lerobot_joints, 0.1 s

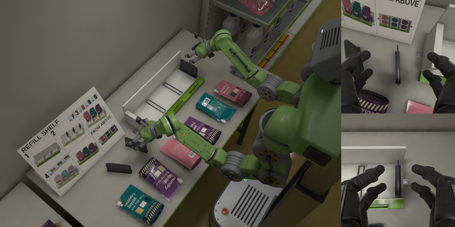R joints 2 -5 62 64 30 -98 117, 669 -222 986, 64 -2 -77, 0 -100 3, 46, tips 19 -30 147, 18 31 147, -18 31 147, -18 -30 147. L joints 11 -17 58 78 28 -95 120, 606 304 943, 63 14 -77, 22 -98 0, 97, tips 18 58 147, 18 -56 147, -18 -56 147, -18 56 147. Torso joints 697. Base. Camera 46 801 2195, 34 -45 -83, -80 -60 0
{"right_j1.pos": 2.4, "right_j2.pos": -4.6, "right_j3.pos": 61.7, "right_j4.pos": 63.9, "right_j5.pos": 29.9, "right_j6.pos": -97.5, "right_j7.pos": 117.0, "right_grip.pos": 36, "right_thumb_x.pos": 18.6, "right_thumb_y.pos": -30.3, "right_thumb_z.pos": 146.9, "right_index_x.pos": 18.4, "right_index_y.pos": 31.3, "right_index_z.pos": 146.8, "right_middle_x.pos": -18.4, "right_middle_y.pos": 31.0, "right_middle_z.pos": 146.7, "right_ring_x.pos": -18.4, "right_ring_y.pos": -30.5, "right_ring_z.pos": 146.6, "left_j1.pos": 11.1, "left_j2.pos": -16.7, "left_j3.pos": 57.6, "left_j4.pos": 78.2, "left_j5.pos": 27.6, "left_j6.pos": -94.5, "left_j7.pos": 119.6, "left_grip.pos": 77, "left_thumb_x.pos": 18.4, "left_thumb_y.pos": 57.9, "left_thumb_z.pos": 146.9, "left_index_x.pos": 18.4, "left_index_y.pos": -55.6, "left_index_z.pos": 146.9, "left_middle_x.pos": -18.4, "left_middle_y.pos": -55.9, "left_middle_z.pos": 146.9, "left_ring_x.pos": -18.4, "left_ring_y.pos": 55.9, "left_ring_z.pos": 146.9, "t1.pos": 697.1, "forward.pos": 0.0, "left.pos": 0.0, "turn_left.pos": 0.0}

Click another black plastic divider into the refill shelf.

{"right_j1.pos": 2.4, "right_j2.pos": -4.7, "right_j3.pos": 61.8, "right_j4.pos": 64.1, "right_j5.pos": 30.0, "right_j6.pos": -97.6, "right_j7.pos": 117.0, "right_grip.pos": 37, "right_thumb_x.pos": 18.6, "right_thumb_y.pos": -30.6, "right_thumb_z.pos": 147.0, "right_index_x.pos": 18.4, "right_index_y.pos": 31.6, "right_index_z.pos": 146.9, "right_middle_x.pos": -18.4, "right_middle_y.pos": 30.8, "right_middle_z.pos": 146.4, "right_ring_x.pos": -18.4, "right_ring_y.pos": -30.9, "right_ring_z.pos": 147.2, "left_j1.pos": 9.8, "left_j2.pos": -16.8, "left_j3.pos": 55.1, "left_j4.pos": 77.4, "left_j5.pos": 23.5, "left_j6.pos": -90.3, "left_j7.pos": 121.0, "left_grip.pos": 66, "left_thumb_x.pos": 18.4, "left_thumb_y.pos": 52.9, "left_thumb_z.pos": 147.0, "left_index_x.pos": 18.4, "left_index_y.pos": -44.6, "left_index_z.pos": 146.9, "left_middle_x.pos": -18.4, "left_middle_y.pos": -44.9, "left_middle_z.pos": 146.9, "left_ring_x.pos": -18.4, "left_ring_y.pos": 44.9, "left_ring_z.pos": 146.9, "t1.pos": 697.1, "forward.pos": -0.1, "left.pos": -0.1, "turn_left.pos": 0.0}
